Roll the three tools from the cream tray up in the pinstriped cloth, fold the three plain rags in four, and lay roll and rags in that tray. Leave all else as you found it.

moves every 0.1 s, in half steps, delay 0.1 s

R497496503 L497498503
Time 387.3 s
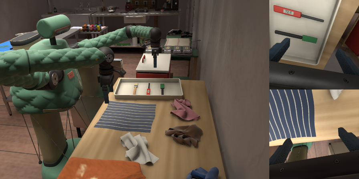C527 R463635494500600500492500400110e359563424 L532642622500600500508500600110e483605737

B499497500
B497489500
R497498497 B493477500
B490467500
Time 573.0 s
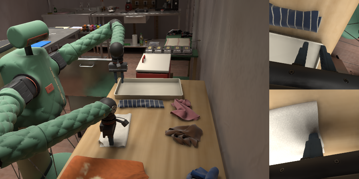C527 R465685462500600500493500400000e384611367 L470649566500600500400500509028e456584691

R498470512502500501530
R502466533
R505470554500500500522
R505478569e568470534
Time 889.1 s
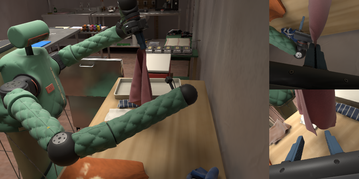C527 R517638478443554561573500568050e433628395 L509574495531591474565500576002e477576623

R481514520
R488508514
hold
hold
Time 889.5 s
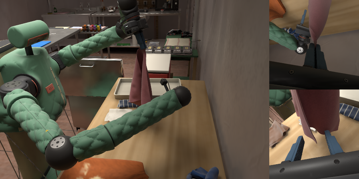C527 R513642482443554561573500568050e432631394 L509574495531591474565500576002e477576623

hold
hold
hold
hold
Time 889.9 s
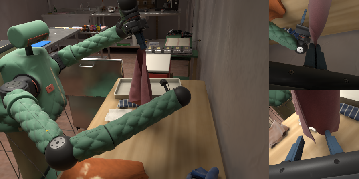C527 R513642482443554561573500568050e432631394 L509574495531591474565500576002e477576623

hold
hold
hold
hold
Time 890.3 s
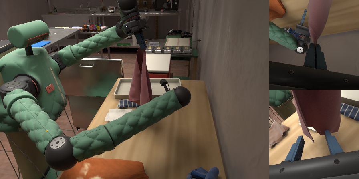C527 R513642482443554561573500568050e432631394 L509574495531591474565500576002e477576623

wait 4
R497496503500500500497
hold
hold
R496498502498500499493
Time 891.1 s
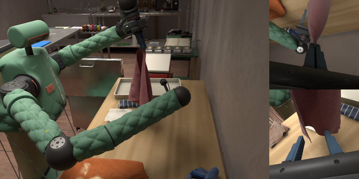C527 R513642482443554562573500568047e432631394 L509574495531591474565500576002e477576623

R496498502498500499483
R496496499
R496496499500500500490
hold
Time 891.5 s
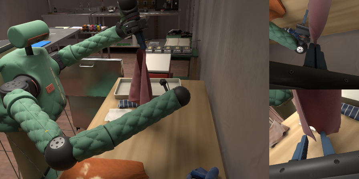C527 R512642482443555561573500568021e431631393 L509574495531591474565500576002e477576623

R496496502500500500490
hold
R497496500500500500495
R497496500500500500495
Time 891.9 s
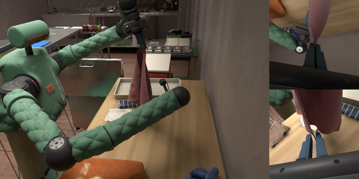C527 R512642482443555561573500568002e431631393 L509574495531591474565500576002e477576623

hold
R496498502
hold
hold
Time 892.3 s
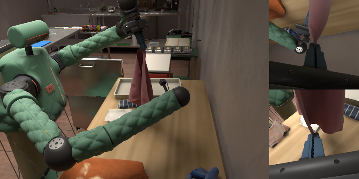C527 R512642482443554561573500568002e431631393 L509574495531591474565500576002e477576623

hold
hold
hold
hold
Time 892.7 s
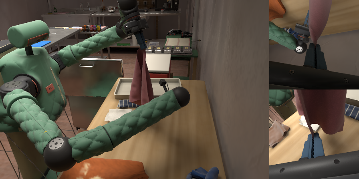C527 R512642482443554561573500568002e431631393 L509574495531591474565500576002e477576623

hold
hold
hold
hold
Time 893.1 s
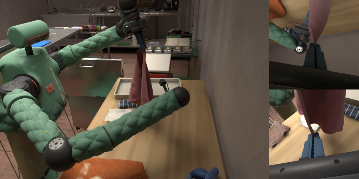C527 R512642482443554561573500568002e431631393 L509574495531591474565500576002e477576623

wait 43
R503492497498502499500 L502496507500502500500
R509486492495504496500 L505494512
R520478485491508495500 L515492520499504502500
R529472480487510494500 L524492528499504504500
R539464472482514493500e518466515 L536494535498504506500e507516501
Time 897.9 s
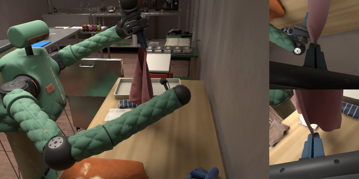C527 R515640479447559561576502565002e431628393 L512573498530592473567500575002e477578626

R543462471481516492500e519462518 L537498536498504506500e508526509
R545458467479516491500e523462522 L539500538498506506500
R547460469479516491500e522464524 L542500537498506506500
R548458470479518491500 L542504537496506505500
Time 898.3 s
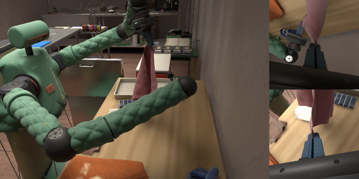C527 R524633473456568558582505557002e433621395 L520574504525592471569504573002e478580629

R548458470478518489500 L540508536496506505500
R551458470476518488500 L543516536498506506500
R551460470476518488500 L547520534498504506500
R550462474478518489500e529460537 L547528531498504506500
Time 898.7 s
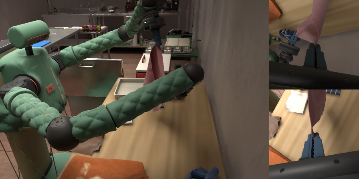C527 R536624465470581550590507543002e436610400 L531577513519593468572509569002e479586634

R550462474478518489500e529458540 L548534530496506507500
R549464478478518489500e532464543 L545540527498506506500
R547468482478518489500e534468544 L543542523498506506500
R543470486478516489500e531470544 L541544519498506506500
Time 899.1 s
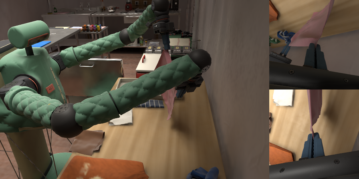C527 R546617459481589541595506531002e439603404 L540584518513593466573514567002e481592635

R541474488479516491500e530472546 L541544516498506506500
R542474491479516491500 L540548515498504506500
R539476494481516489500 L540548515498504506500
R535478495484514492500 L537544512499504504500
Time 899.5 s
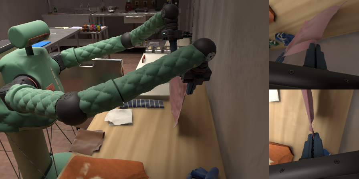C527 R556612456491595529598504518002e443595410 L550594521508593464575519563002e482599635

R528482495485512493500 L529536509500504503500
R518486497490508494500 L519524508500502503500
R510488498493506496500 L509514505
L502502504500502500500
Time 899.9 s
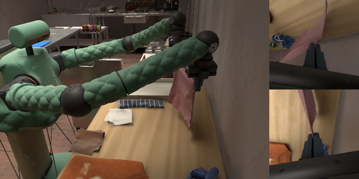C527 R563609455498598519600500509002e445591416 L557604522503593462576522561002e484604634

hold
R497498500
hold
L498496506
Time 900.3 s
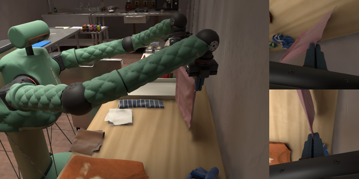C527 R564608455499598517600500508002e446591416 L558604522503592462576522560002e484605634

hold
hold
hold
hold
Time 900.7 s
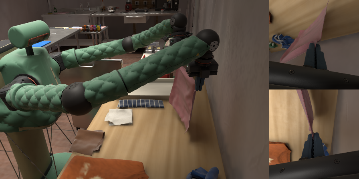C527 R564609455499599517600500508002e446591416 L558604522503592462576522560002e484605634

hold
hold
hold
hold
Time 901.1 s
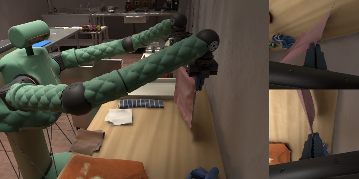C527 R564608455499599517600500508002e446591416 L558604522503592462576522560002e484605634

hold
hold
hold
hold
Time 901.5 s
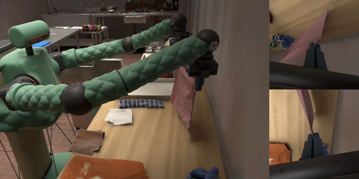C527 R564608455499599517600500508002e446591416 L558604522503592462576522560002e484605634

hold
hold
hold
hold
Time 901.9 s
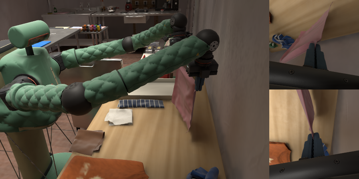C527 R564608455499599517600500508002e446591416 L558604522503592462576522560002e484605634

hold
hold
hold
hold
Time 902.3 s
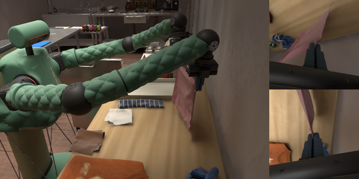C527 R564608455499599517600500508002e446591416 L558604522503592462576522560002e484605634

hold
hold
hold
hold
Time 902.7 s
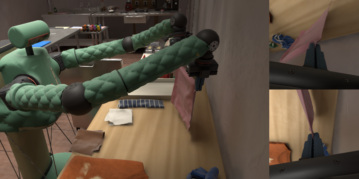C527 R564608455499599517600500508002e446591416 L558604522503592462576522560002e484605634

hold
hold
hold
hold
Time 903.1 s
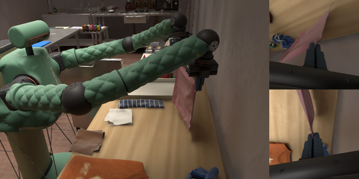C527 R564608455499599517600500508002e446591416 L558604522503592462576522560002e484605634

hold
hold
hold
hold
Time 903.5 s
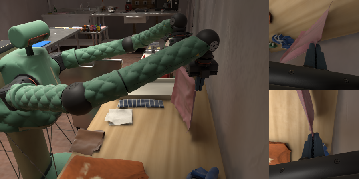C527 R564608455499599517600500508002e446591416 L558604522503592462576522560002e484605634

hold
hold
R497500500 L496500505
R496502502 L496508505503498500500
R495508503 L496522505504498501500
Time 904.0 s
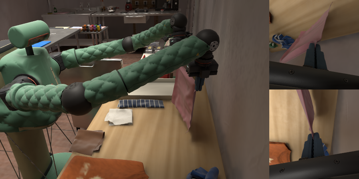C527 R564609455499599517600500508002e446591416 L558605522503593462576522561002e484605634

R495514503 L493532505504498501500
R493520502 L490542502504498501500
R490524502e509516505 L487542503506498502500
R482528500 L483542502
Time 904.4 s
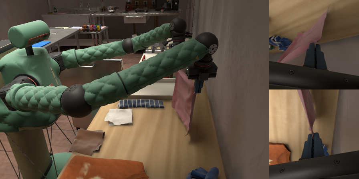C527 R563612456499599517600500508002e445593415 L557612522503593464575521562002e484608635

R472532500500498500500 L477538502503500500500
R463534498 L469534503501502498500
R459532497 L463530503501504498500
R457530498501500498500 L462528502503504500500
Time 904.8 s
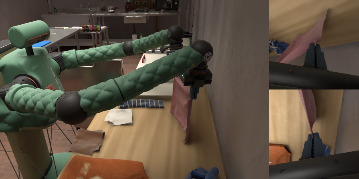C527 R558621455499599517600500509002e439597406 L552622521503594466576520562002e484614640

R457528498501500496500 L462528502504502501500
R456528497501500496500e474520468 L459528502504502501500
R456526497501500496500 L457524501504504498500
R459518497 L460518501
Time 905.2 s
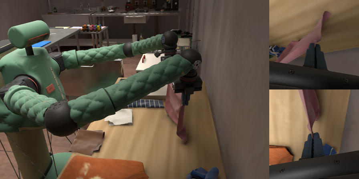C527 R550627454501599517600497509002e434600399 L545628521503595468577519562002e484617643

R461514496501500498500 L465514502504502501500
R470510498501500498500 L473510504
R482504500 L482504503
R490500499
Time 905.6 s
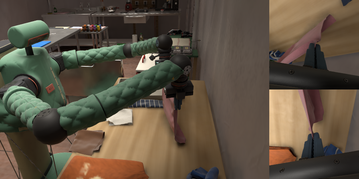C527 R542631454504598517599495509002e427603393 L538632520503595469578517561002e483619645

hold
hold
hold
hold
